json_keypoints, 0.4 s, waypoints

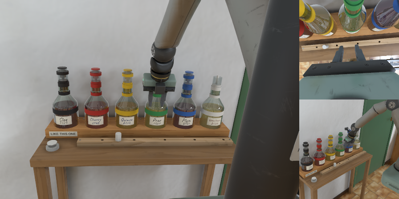R 556 130 924, 34 -1 -94, -3 -100 0, 34. Base. Camera -205 273 1228, 92 -14 -35, -13 -99 6
{"arm": {"points": [515.6, 131.4, 1037.3, 557.3, 156.8, 924.4, 555.5, 102.7, 924.5]}, "base": [0.0, 0.0, 0.000]}

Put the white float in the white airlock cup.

{"arm": {"points": [520.7, 267.1, 948.1, 562.3, 292.7, 835.2, 560.5, 238.6, 835.3]}, "base": [0.0, -0.1, 0.000]}
